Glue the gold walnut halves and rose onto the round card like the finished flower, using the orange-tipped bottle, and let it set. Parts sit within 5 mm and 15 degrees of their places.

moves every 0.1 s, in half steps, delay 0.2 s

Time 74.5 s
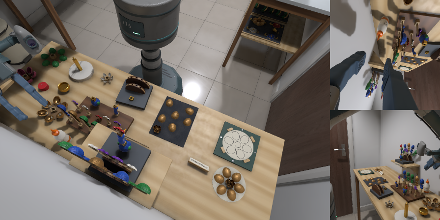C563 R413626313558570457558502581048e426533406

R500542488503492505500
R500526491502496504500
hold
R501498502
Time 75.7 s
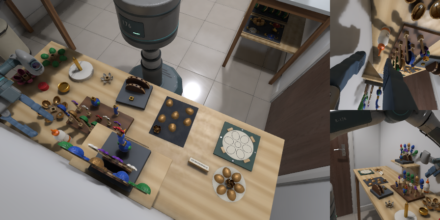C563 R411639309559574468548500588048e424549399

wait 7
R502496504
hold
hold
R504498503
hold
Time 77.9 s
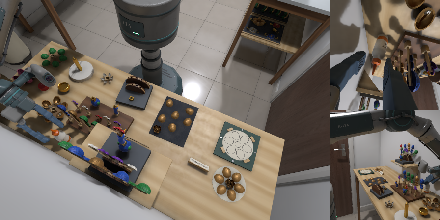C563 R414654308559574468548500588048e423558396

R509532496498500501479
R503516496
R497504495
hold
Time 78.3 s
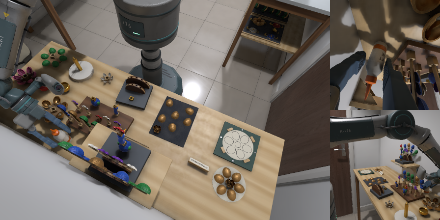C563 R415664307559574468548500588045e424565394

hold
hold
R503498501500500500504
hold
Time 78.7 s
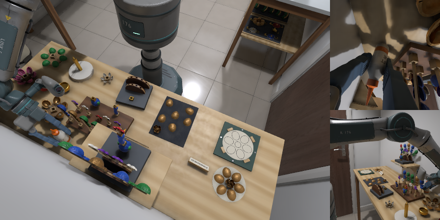C563 R415665306559574467548501588034e423567394

hold
hold
R502478504
R502456504
R502436504
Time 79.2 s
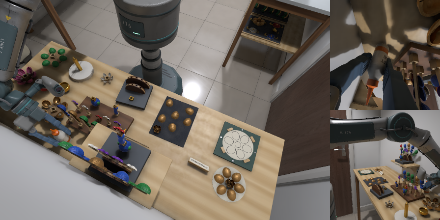C563 R415665306559574467548501588034e423567393

R503428505
R505424504
R506420506
R507412510502500499500
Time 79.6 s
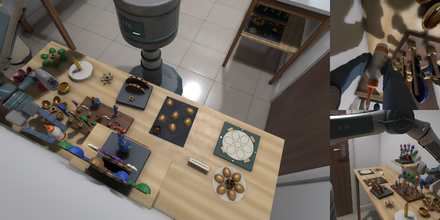C563 R415654306558574467548501588034e424558395

R509402513
R511404512
R512416510
R508438507
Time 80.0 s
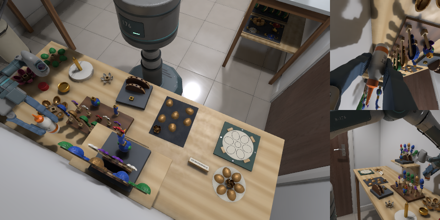C563 R416636307558574468549500587034e427544399

R505458506
R504478504
hold
hold
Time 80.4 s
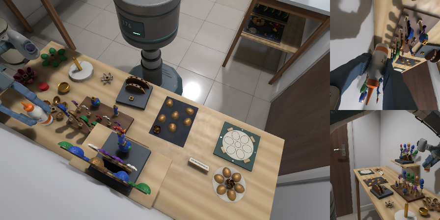C563 R418622309559574468548500588034e430536402

hold
E501502
E517510
E546526
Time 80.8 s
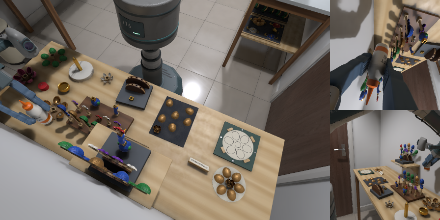C563 R418621309559574468548500588034e430535402

E581545
E610562
E627572
E627572
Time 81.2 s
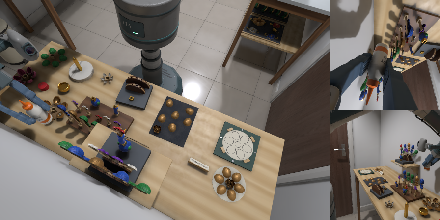C563 R418621309559574468548500588034e430535402

E611563
E580545
hold
hold
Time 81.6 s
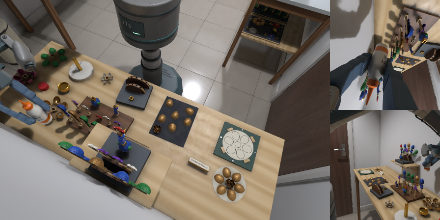C563 R418621309559574468548500588034e430535402

hold
hold
hold
hold
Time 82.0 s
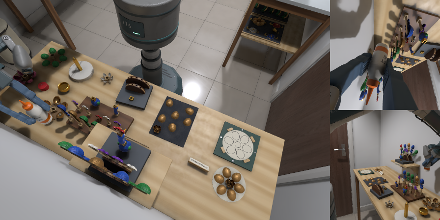C563 R418621309559574468548500588034e430535402

hold
R522496510502506496500
R547494517507514492500
R580492523512524485500
R604492531516532481500
R620492535518536478500
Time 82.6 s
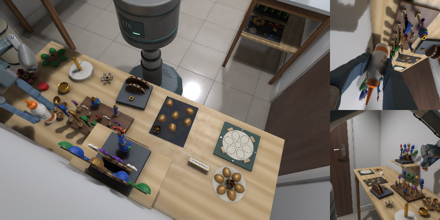C563 R422621310559573466553496585034e432531403

R624490536521536476500
R625494533521536473500
R625496527523538471500
R626496516525542467500
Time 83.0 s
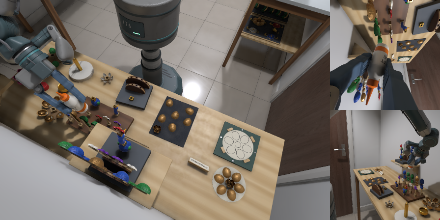C563 R447620317561568460570477567034e443517408

R626498506528546462500
R622504492527546460500
R615506482528546459500
R608508474529544457500
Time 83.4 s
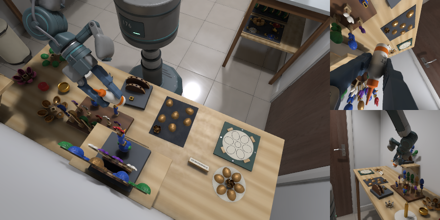C563 R474620320563562452578448536034e455509410

R603510468529544456500
R602510465526544453500
R601510466526542453500
R599512466525542452500
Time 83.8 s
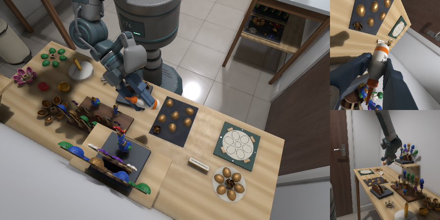C563 R497623315563553444563422497034e467511405

R599512466526540451500
R600514466524538449500
R600516467523536446500
R599516466524536445500
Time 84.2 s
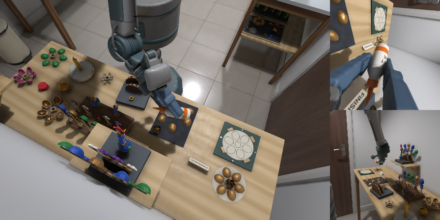C563 R519626307562543434526410465034e480516399

R599516467524534445500
R602518468522532444500
R602522470520532443500
R596530471520528445500
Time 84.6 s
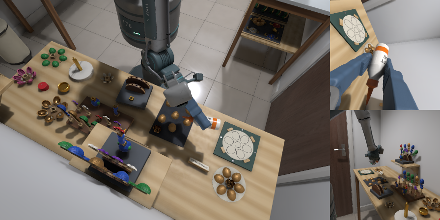C563 R541630300559533426479417448034e495526393

R591540472517524448500
R582550475515520453500
R574556479511518458500
R562558480509514463500
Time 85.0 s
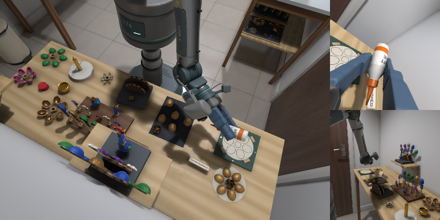C563 R561638293553522418439443445034e512540389

R552556483507512468500
R538542489505508476500
R527526491503504484500
R513510495501502491500
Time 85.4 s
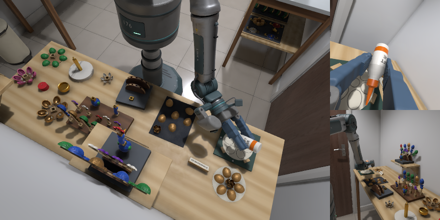C563 R575651289549515414420467449034e524559387

hold
hold
hold
R499496503
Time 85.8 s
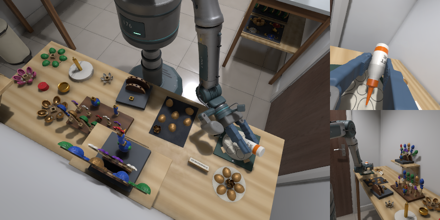C563 R579655287548513413417475450034e526565387

hold
R497496503
hold
hold
R499494503
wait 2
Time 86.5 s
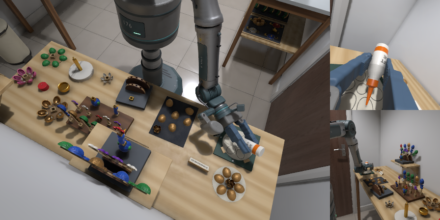C563 R579655287548512413417474450034e526565387

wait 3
R498508495
R497520488
R496524491
R498518495
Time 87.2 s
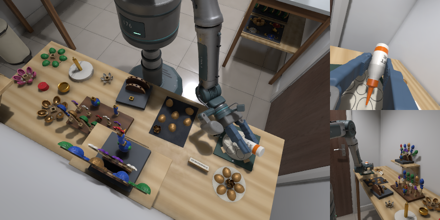C563 R579656287548512413417474450034e526566386

R497512499
R499508503
hold
R500498500
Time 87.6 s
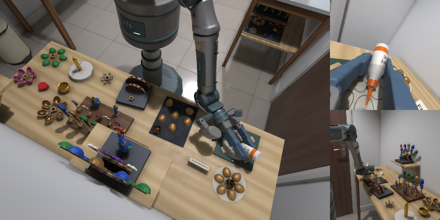C563 R578661285548512413417474450034e525571385

R501490487
R502482471
R502486460
R502496460
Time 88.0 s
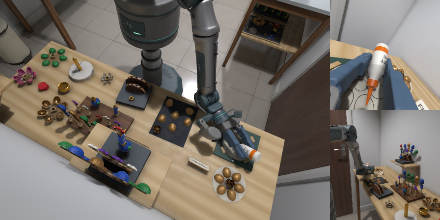C563 R578661284548513413417474450034e525572385

R500504476
R499506494
R499502503
R501498502
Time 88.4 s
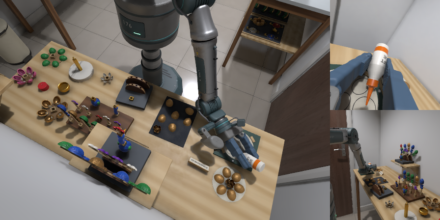C563 R579661275548513413417474450034e524577384

R514490496
R527482488
R537486484
R537498486
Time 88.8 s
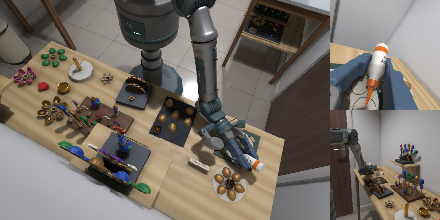C563 R580661275548513413417474450034e524578384

R525506491
R508506499
R499502503
R500498504
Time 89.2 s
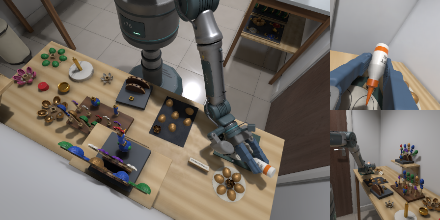C563 R587661271548513413417474450034e527583385

R512490512
R525482522
R536484528
R536496528
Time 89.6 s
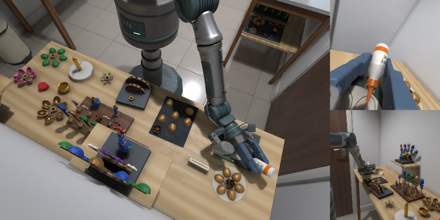C563 R588661272548513413417474450034e528583386

R522506516
R508508508
hold
R496496506
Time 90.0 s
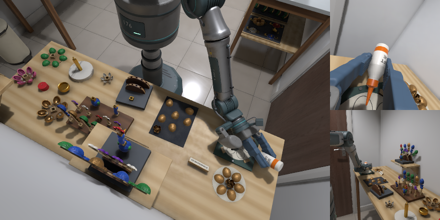C563 R595661276548513413417474450034e532582388

R496488519
R498482534
R498486545
R496496545
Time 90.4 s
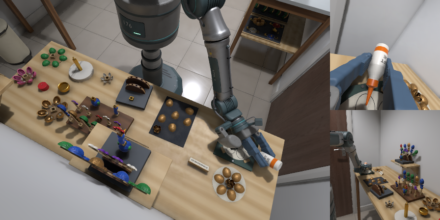C563 R595661278548513413417474450034e532581388

R498506529
R500508511
hold
R498496501
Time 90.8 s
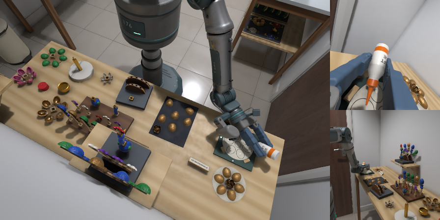C563 R594660286548512413417474450034e534575390

R487488495
R472480486
R462484479
R462498478
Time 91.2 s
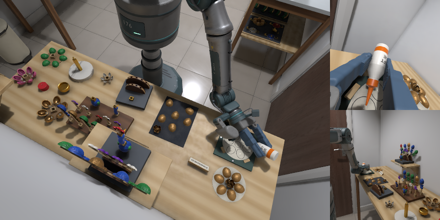C563 R593661285548513413417474450034e534576389

R476508486
R492508497
R499502503
R499496507
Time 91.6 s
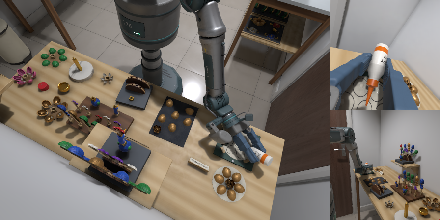C563 R587661281548513413417474450034e529576387

R497488519
R497480534
R498484545
R496498545
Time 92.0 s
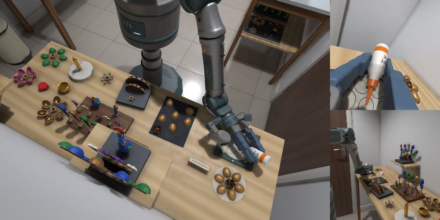C563 R586661282548512413417474450034e529575387

R498508529
R501508513
R502504504
R499498503
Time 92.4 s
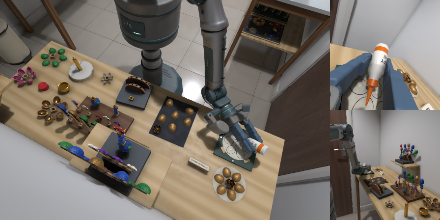C563 R586661290548513413417474450034e531571388

R497486503
R499474503
R499460503
R501454502
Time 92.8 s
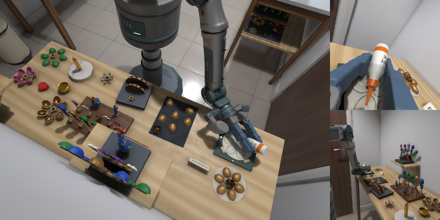C563 R586661290548512413417474450034e531571388

R499468503
hold
R499496503
hold
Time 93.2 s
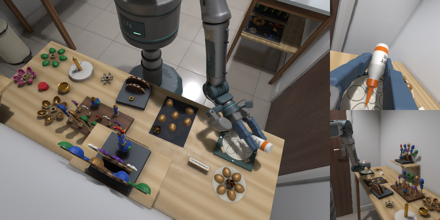C563 R586654290548513413417474450034e531564389

hold
R499496503
R489490505499500503500
R474478509497498508500
R453460518496494515500
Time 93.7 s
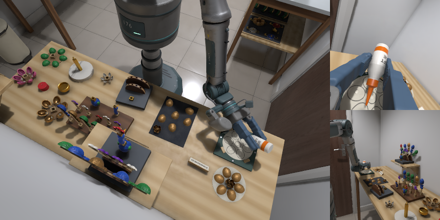C563 R586654290548512413417474450034e531564389

R432446524495492521500
R416438528492490526500
R411440530489488530500
R408444529487484537500
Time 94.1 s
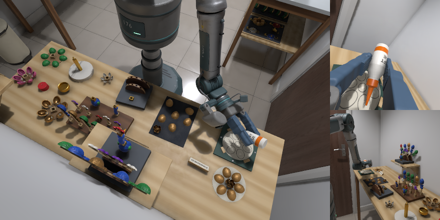C563 R577647293550515414422465448034e525553389

R403448529486482544500
R398454530483478551500
R396462529480472556500
R398468526478468556500
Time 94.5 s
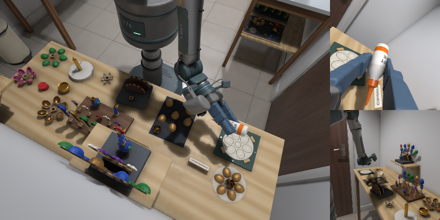C563 R557636299553522418441441445034e510535391

R401472525477468557500
R404476527475466556500
R403476530475464555500
R401478529473464554500
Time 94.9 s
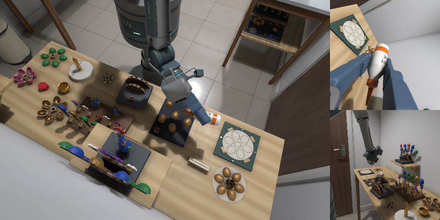C563 R536629305559533426482416449034e492523395

R401478530473462554500
R403480529473460551500
R404480529473458549500
R403482530473458547500
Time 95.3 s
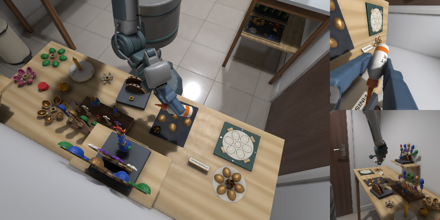C563 R515625311562544434530410468034e477514401

R400482532472456547500
R399484530472454546500
R396486526474454544500
R390488520472452541500
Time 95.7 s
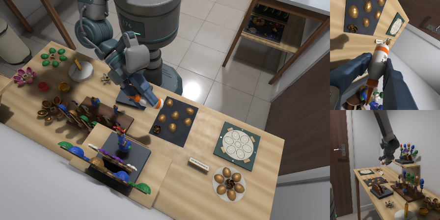C563 R494621317563554444565424500034e465509407

R381490510471452541500
R377494502472452538500
R377496492475454535500
R378500481478458532500
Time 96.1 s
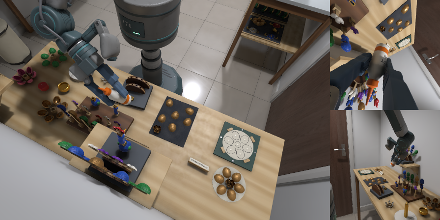C563 R471619321562563453578451539034e454509411

R378502475479462529500
R383504473479464525500
R389506471480466521500
R403510471485472519500
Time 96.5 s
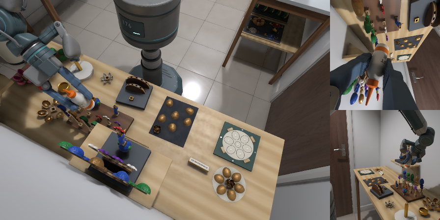C563 R445620317560570462569478569034e443517408

R418512471488478516500
R435512475489484512500
R454508482493488508500
R475504490496492505500
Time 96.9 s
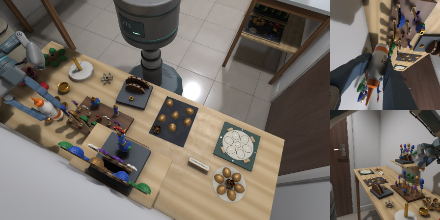C563 R423622311558574467553495584034e432530403

R491500496
hold
hold
hold
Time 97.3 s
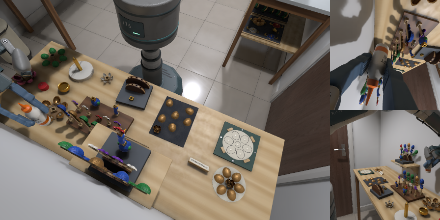C563 R416624308557576469548500588034e429537401

hold
R504498503
R505498502
hold
hold
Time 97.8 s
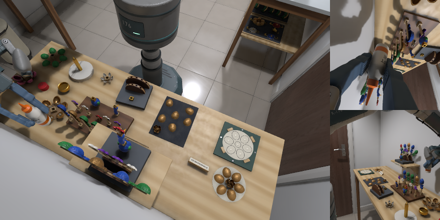C563 R416624308557576469548500588034e429537401

hold
E492496
E469483
E437464
E403445
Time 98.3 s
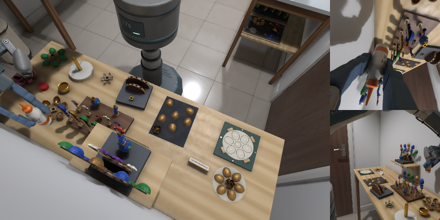C563 R417624308557576469548500588034e429537401

E380432
E371427
E379432
E403446
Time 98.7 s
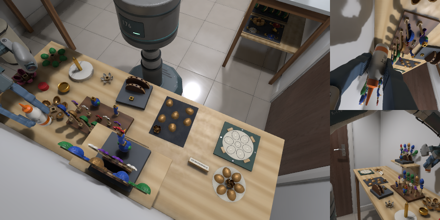C563 R417624308557576469548500588034e429537401

E438466
hold
hold
hold
